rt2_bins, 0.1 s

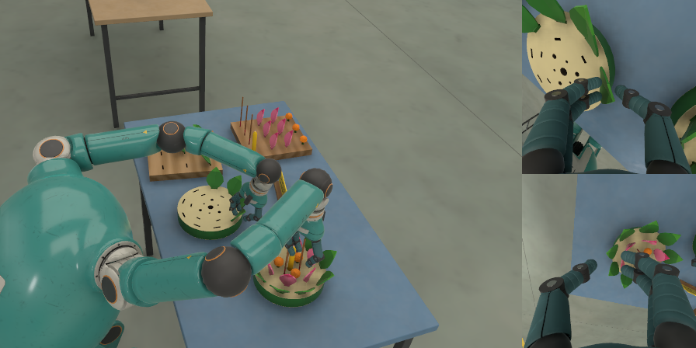R 458 -401 1027, 0 -1 -100, 0 100 -1, 34, tips 0 -26 146, 12 25 147, -12 25 147. L 535 -59 846, -9 33 -94, 30 -89 -34, 18, tips 0 17 146, 12 -18 146, -12 -17 146. Base. Camera -216 -983 2024, 50 57 -65, 79 -61 8

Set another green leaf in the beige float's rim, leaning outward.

0 128 128 128 128 128 128 187 128 128 128 128 128 128 128 128 128 129 125 133 128 128 128 220 128 128 128 128 128 128 128 128 128 128 128 128
